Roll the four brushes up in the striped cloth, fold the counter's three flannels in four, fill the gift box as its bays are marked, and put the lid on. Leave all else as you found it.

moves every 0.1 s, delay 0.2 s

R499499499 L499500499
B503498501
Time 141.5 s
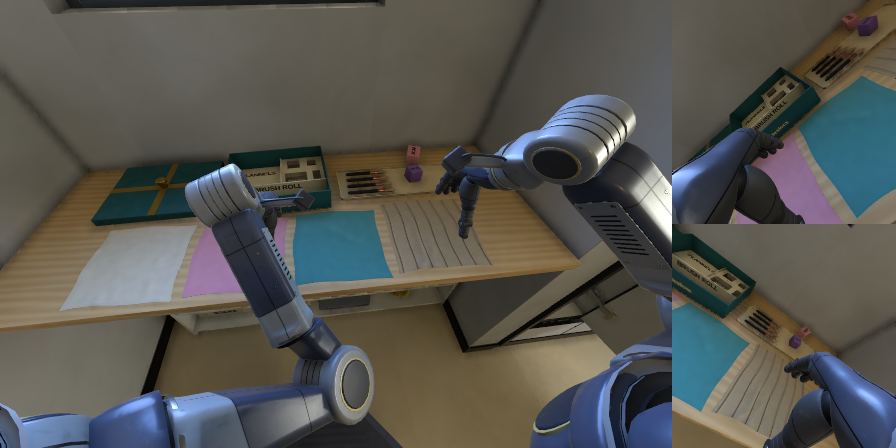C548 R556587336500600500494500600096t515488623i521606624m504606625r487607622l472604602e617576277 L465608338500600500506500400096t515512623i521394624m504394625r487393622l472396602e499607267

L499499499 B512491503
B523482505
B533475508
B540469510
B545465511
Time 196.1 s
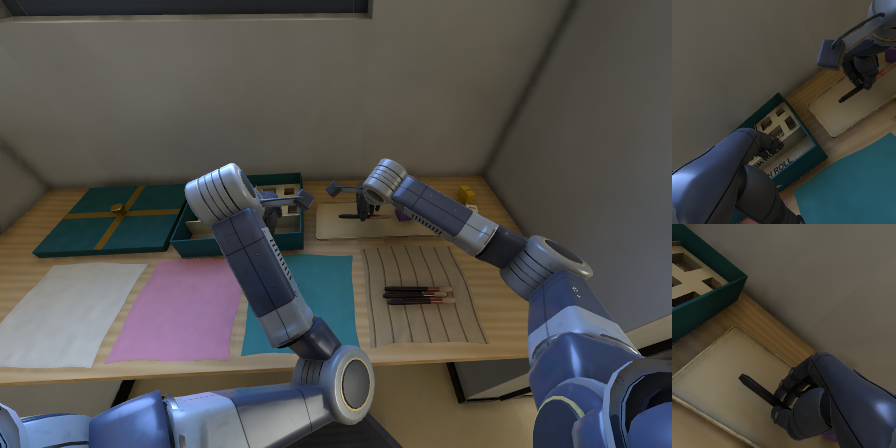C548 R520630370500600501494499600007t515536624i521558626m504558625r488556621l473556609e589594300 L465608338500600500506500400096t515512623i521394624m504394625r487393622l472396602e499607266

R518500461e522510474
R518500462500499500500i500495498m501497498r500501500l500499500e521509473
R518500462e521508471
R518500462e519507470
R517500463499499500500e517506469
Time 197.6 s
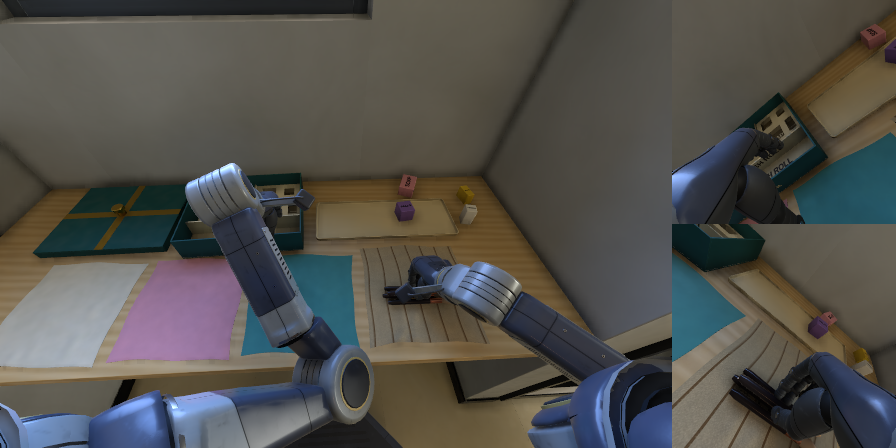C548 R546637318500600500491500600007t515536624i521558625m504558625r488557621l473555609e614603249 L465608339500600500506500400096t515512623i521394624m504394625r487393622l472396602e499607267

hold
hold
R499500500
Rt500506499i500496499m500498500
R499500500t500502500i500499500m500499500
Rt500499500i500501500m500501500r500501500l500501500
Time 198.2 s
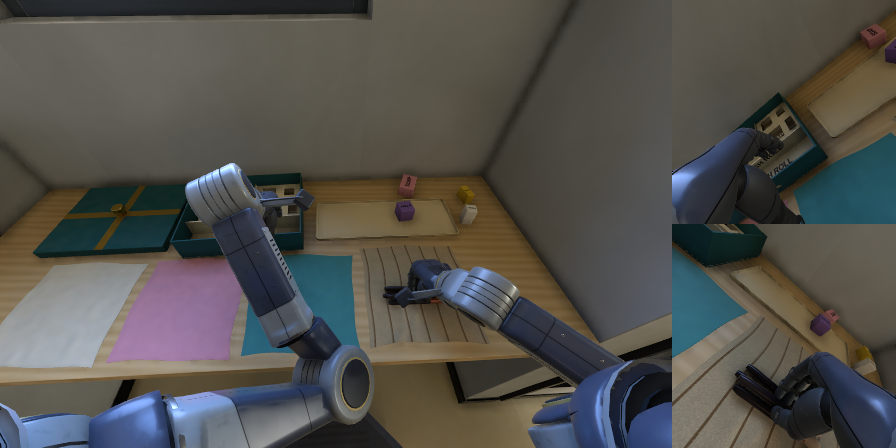C548 R547638317500600500491500600007t515536624i521558625m504558625r488557621l473555609e614603249 L465608338500600500506500400096t515512623i521394624m504394625r487393622l472396602e499607267

Rt500498500i500502500m500502500r500503500l500503500
Rt500497500i500503500m500503500r500504500l500504500
Rt500498500m500502500l500503500
Rr500503500l500505500
Ri500501500m500501500l500507500
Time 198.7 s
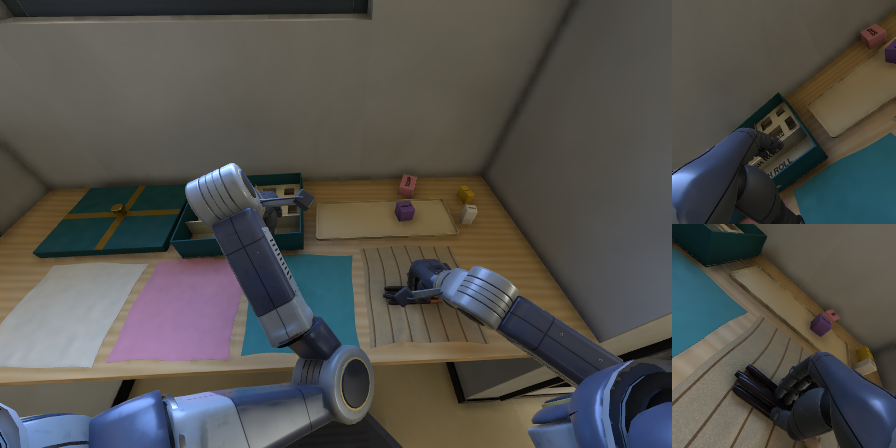C548 R547638317500600500491500600013t515533625i521561626m504560625r488560621l472558609e614603249 L465608338500600500506500400096t515512623i521394624m504394625r487393622l472396602e499607267

Rt500499500r500502500
Rl500503500
hold
Rm500501500
hold
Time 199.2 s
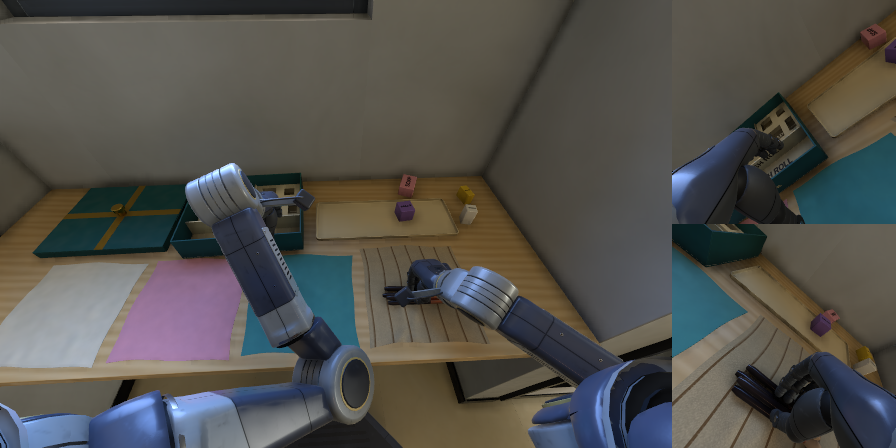C548 R547638317500600500491500600016t515531625i521562626m504562625r488563621l472565609e614603249 L465608338500600500506500400096t515512623i521394624m504394625r487393622l472396602e499607267

Rt500497500i500504500m500504500r500503500l500503500
R499496499t500490500i500510500m500510500r500510500l500509500
R498492499l500509500
R497487499l500507500
R494485500
R489486502500498500500
R483489503501496500500
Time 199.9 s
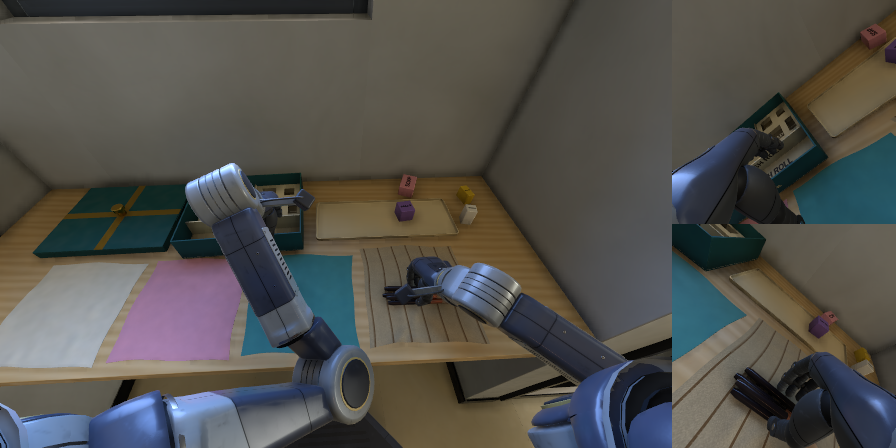C548 R546634318500600500491500600035t515522625i521572626m504572625r488573621l472574609e614603253 L465608338500600500506500400096t515512623i521394624m504394625r487393622l472396602e499607267

R480491504501496500500
R480493505500497500500
R484495504500497500500
R488496502
R494497500
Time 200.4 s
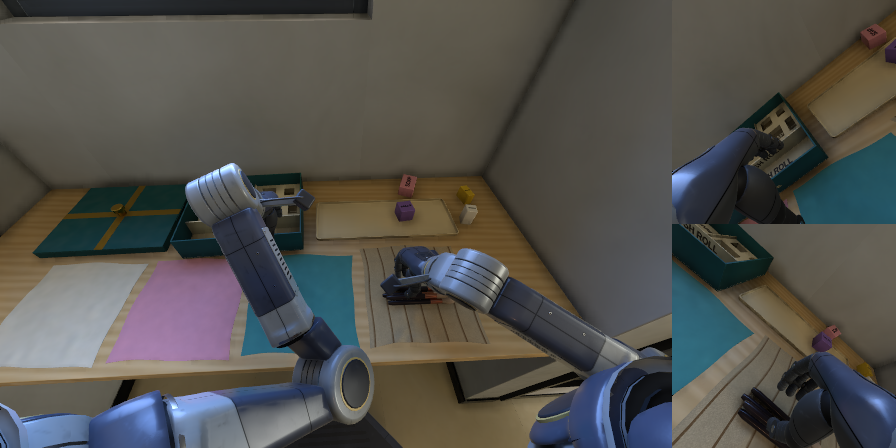C548 R538630320500600500485500599035t515521625i521572626m504572625r488573621l472575609e610604264 L465608338500600500506500400096t515512623i521394624m504394625r487393622l472396602e499607267

hold
hold
B499499500
B495493500
B487482500
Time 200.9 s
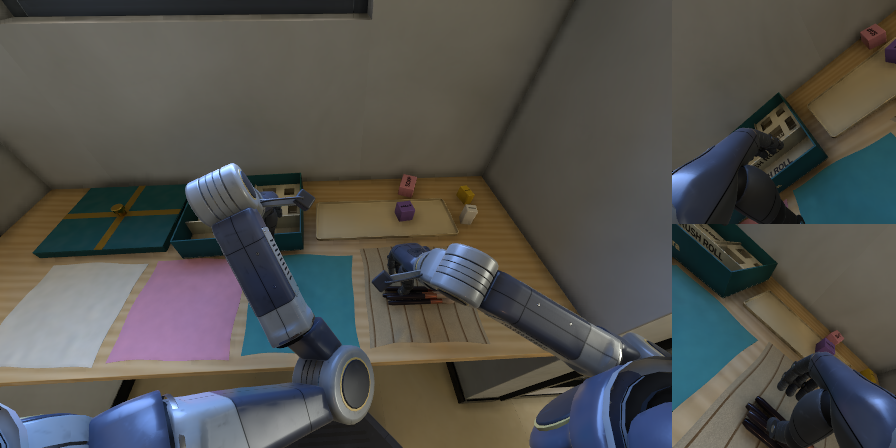C548 R535629320500600500484500599035t515521625i521572626m504572625r488573621l472575609e609604268 L465608338500600500506500400096t515512623i521394624m504394625r487393622l472396602e499607267

B478470500
B472461499
B468456499
B467456499
B470459499
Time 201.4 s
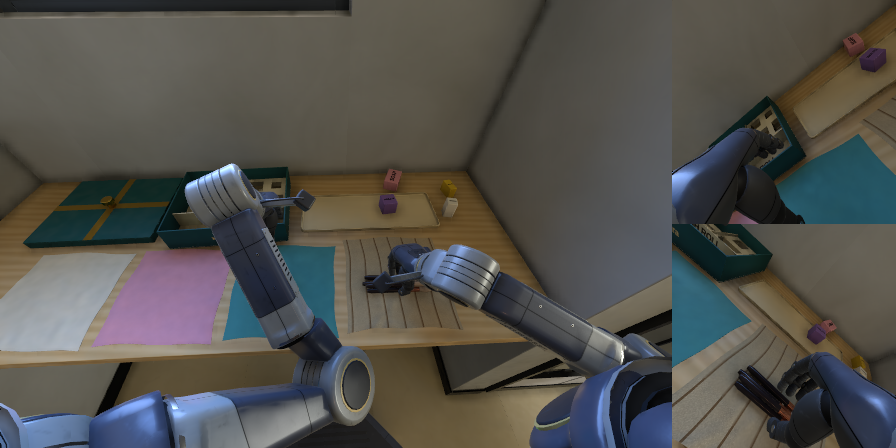C548 R535628320500600500484499599036t515521625i521572626m504572625r488573621l472575609e609604267 L466608338500600500506500400096t515512623i521394624m504394625r487393622l472396602e499607266

R496500501 B476466499
B483477500
B492489500
hold
hold
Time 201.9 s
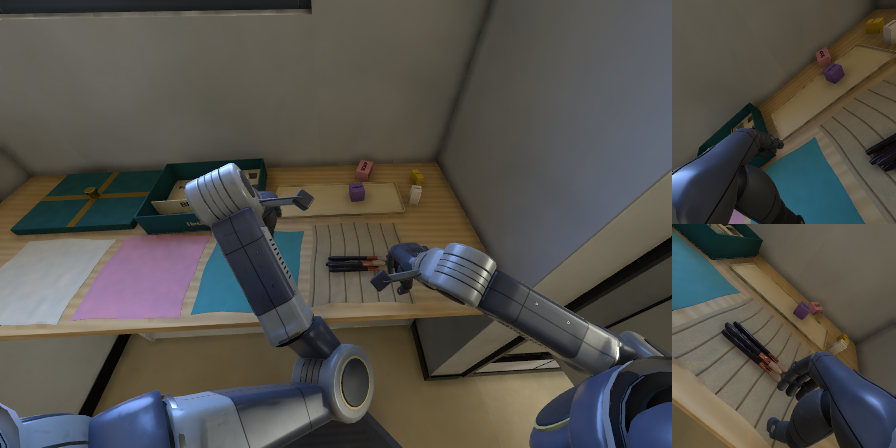C548 R534629321499600501484499599036t515521625i521572626m504572625r488573621l472575609e606604270 L464608339499600500506500400096t515512623i521394624m504394625r487393622l472396602e496607268

hold
hold
hold
hold
hold
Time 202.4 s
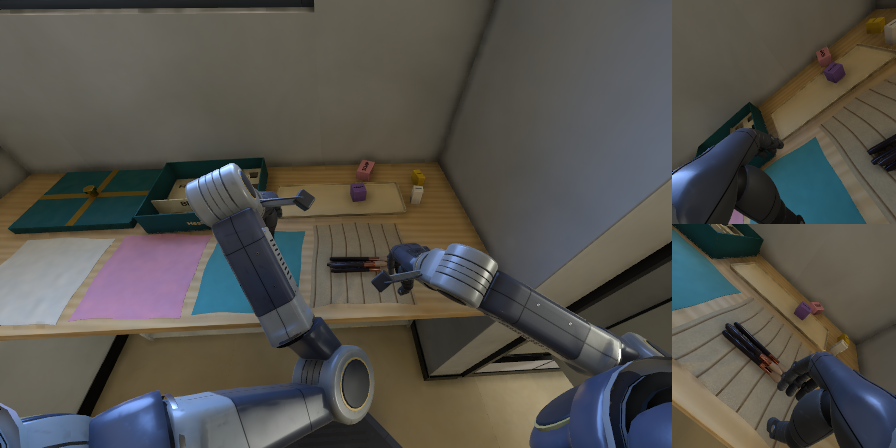C548 R535629320500600500484500599036t515521625i521572626m504572625r488573621l472575609e609604268 L465608338500600500506500400096t515512623i521394624m504394625r487393622l472396602e499607267

hold
R500501500500499500500l500499500
R503504499500497500500t500502500i500499500r500498500l500498500
R505506499500496500500m500498500 L500499498
R505507500500495500500t500503500i500497500m500497500r500497500l500498500
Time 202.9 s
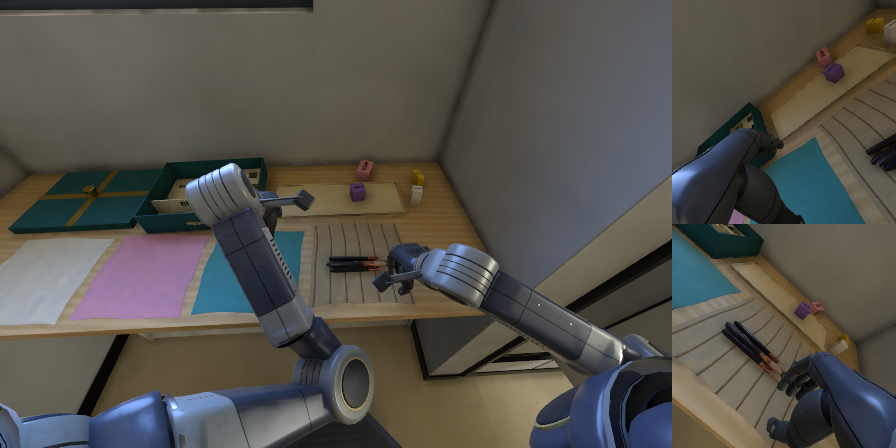C548 R535630321500600500482500598035t515522625i521572626m504572625r488573621l472574609e610604266 L465608338500600500506500400096t515512623i521394624m504394625r487393622l472396602e499607267

R506509500500494500500t500505499i500497499m500499500
R506510501500494499500t500502500i500497500m500497500r500498500l500498500
R506509501500494500500t500504500i500498500m500499500
R506508500500495500500t500501500m500497500r500498500l500498500
R505506500500496500500t500503500i500498500m500499500
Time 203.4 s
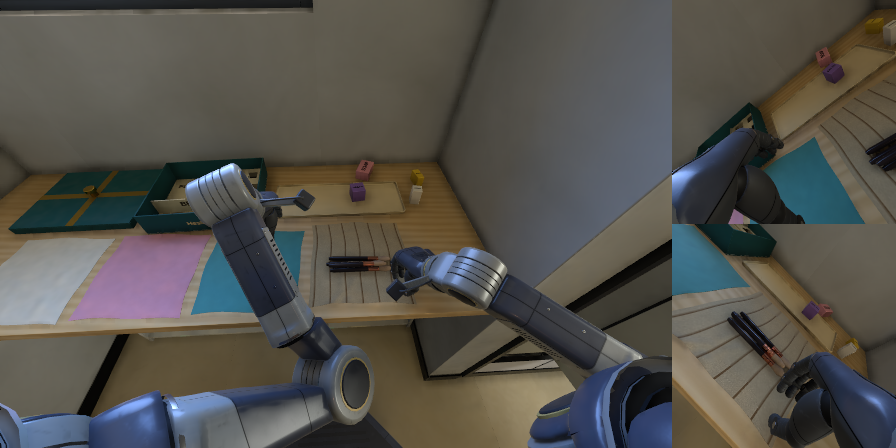C548 R539635321500600500471500596027t515526624i521568625m504569625r488569621l472571609e613602258 L465608338500600500506500400096t515512623i521394624m504394625r487393622l472396602e499607267

R502504499500497500500t500499500i500499500
hold
Ri500501500
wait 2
L499499499
L499497500501500500500
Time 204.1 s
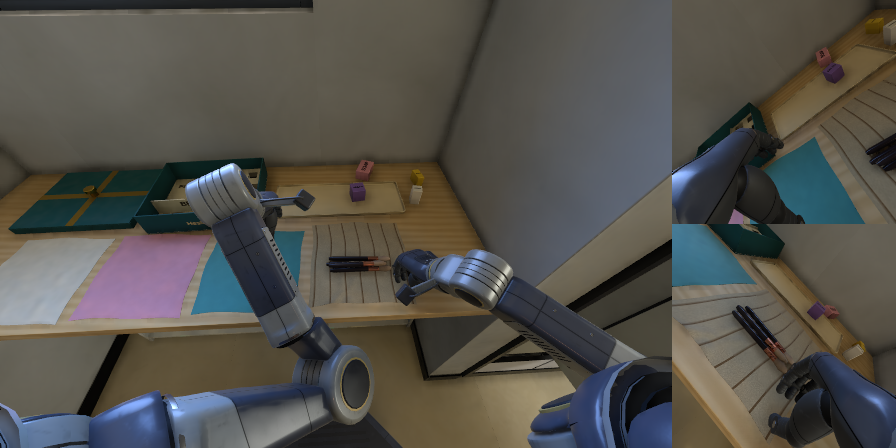C548 R541637322500600500467500594026t515526624i521568625m504568625r488568621l472570610e614602255 L465608338500600500506500400096t515512623i521394624m504394625r487393622l472396602e499607267

L499493503502499499500e498500504
L499489505504498498500e495501506
L499485507506498498500e494501508
L499481509507498497500e493501510
L499477510508497496500e491501513
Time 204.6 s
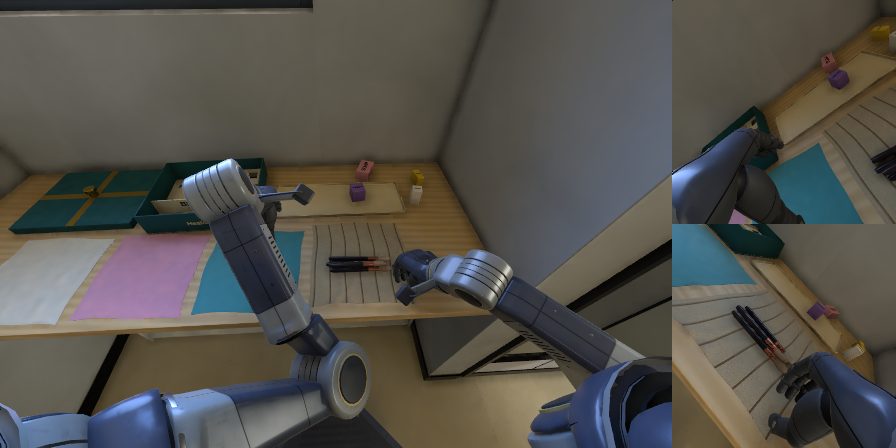C548 R541637322500600500467500594026t515526624i521568625m504568625r488568621l472570610e614602255 L465604341502600506508505400096t515512623i521394624m504394625r487393622l472396602e497607269

L499473511509497496500e489501514
L499470511510497496500e486501516
L500468511511497496500e484502517
R500500499 L501466510512498496500e482502518
L502465509512498496500e480501518
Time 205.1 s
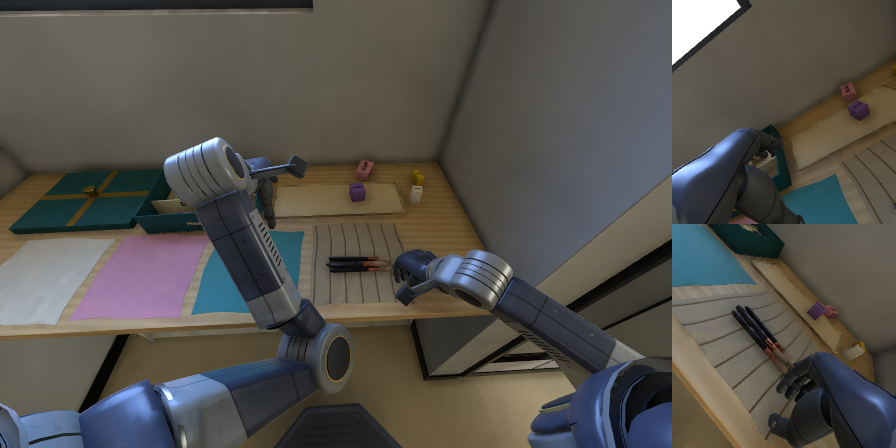C548 R541637322500600500467500594026t515526624i521568625m504568625r488568621l472570610e614602255 L466588348508597524515522404096t515512623i521394624m504394625r487393622l472396602e491607277

L503465508511498496500e477501519
L505467506511499497500e474502519
L507470504510501498500e471502518
L509474502509502499500e469501517
L510480502508502501500e468501515
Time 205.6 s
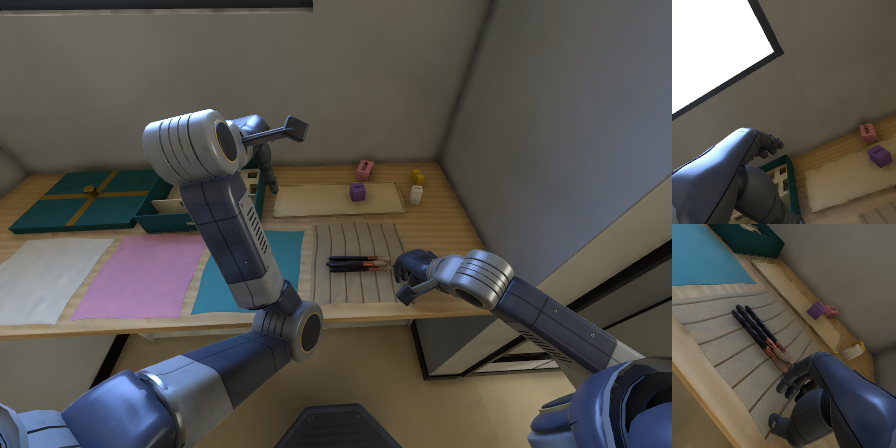C548 R541637322500600500467500594026t515526624i521568625m504568625r488568621l472570610e614601255 L469569354512589544518541411096t515512623i521394624m504394625r487393622l472396602e477607288

L511486501506502502500e466501514
L512493501503503503500e464499512
L513500500502504504500e463499510
L513505499501505505500e463499507
L514510497500506506500e463499505
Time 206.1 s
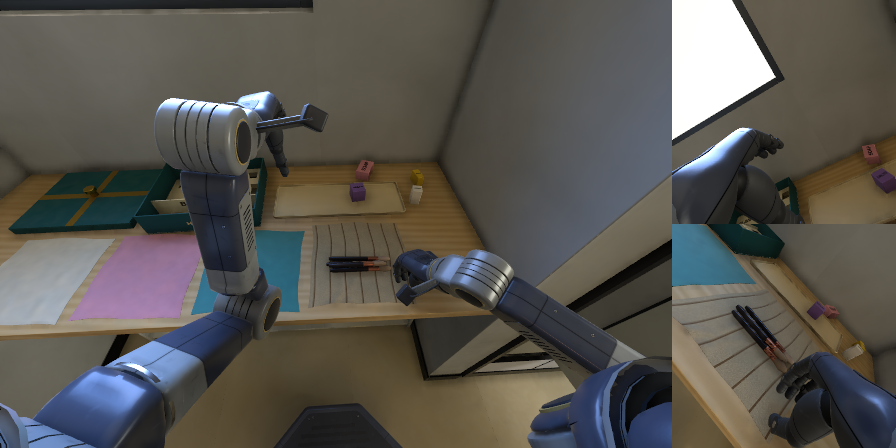C548 R541637322500600500467500594026t515526624i521568625m504568625r488568621l472570610e614601255 L476563355510585551511550414096t515512623i521394624m504394625r487393622l472396602e458607295

L515513494500507506500e463499503
L516519491500509506500e463499500
L516524488498510505500e464499497
R499499499 L514530486495509505500e466498496
L511535485493509505500e467498494
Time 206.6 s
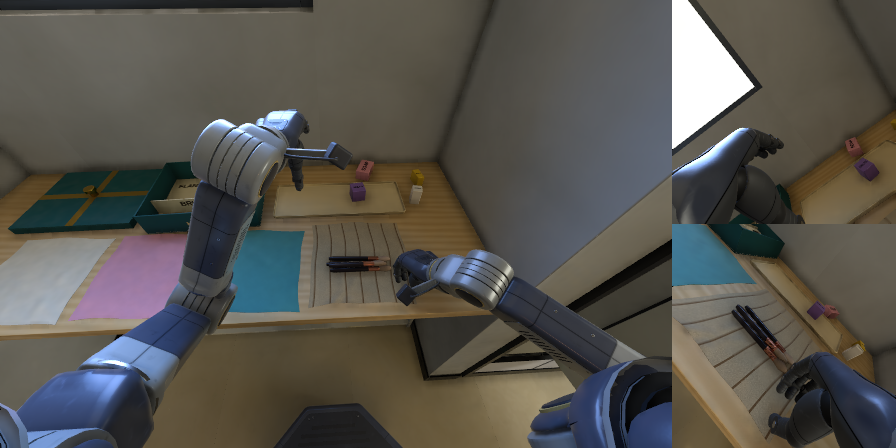C548 R541637322500600500467500594026t515526624i521568625m504568625r488568621l472570610e614601255 L485573352507587549493549413096t515512623i521394624m504394625r487393622l472396602e437606296

L508539484492508505500e469498492
L505541482490507504500e471498491
L502541480489506504500e473498491
L499541479488505503500e475497490
L497539478488504503500e478497490
